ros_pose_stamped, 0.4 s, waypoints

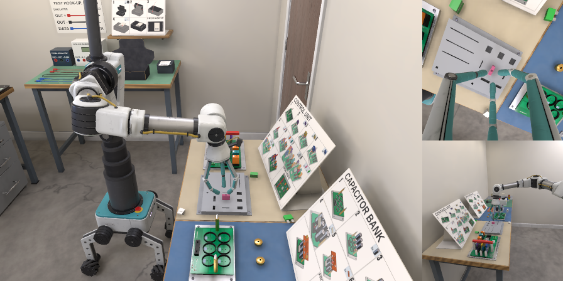R 589 -436 69, 11 5 -99, 1 -100 -5, 30, tips 0 -22 200, 19 11 200, -18 11 199. Base. Camera 651 -1330 799, -10 86 -51, 99 10 -2
pose: {position: {x: 0.5891, y: -0.4361, z: 0.0685}, orientation: {x: -0.998, y: -0.004, z: -0.056, w: 0.023}}
gripper: {position: 0.0303}
thumb: {thumb_x: 0.0000, thumb_y: -0.0216, thumb_z: 0.1998}
index: {index_x: 0.0185, index_y: 0.0106, index_z: 0.1999}
middle: {middle_x: -0.0185, middle_y: 0.0112, middle_z: 0.1994}
base: {forward: 0.0000, left: 0.0000, turn_left: 0.000}

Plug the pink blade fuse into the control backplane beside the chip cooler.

pose: {position: {x: 0.5938, y: -0.4362, z: 0.0366}, orientation: {x: -0.998, y: -0.031, z: -0.063, w: 0.005}}
thumb: {thumb_x: 0.0000, thumb_y: -0.0211, thumb_z: 0.1995}
index: {index_x: 0.0178, index_y: 0.0106, index_z: 0.1995}
middle: {middle_x: -0.0184, middle_y: 0.0108, middle_z: 0.1991}
base: {forward: 0.0001, left: 0.0000, turn_left: 0.000}
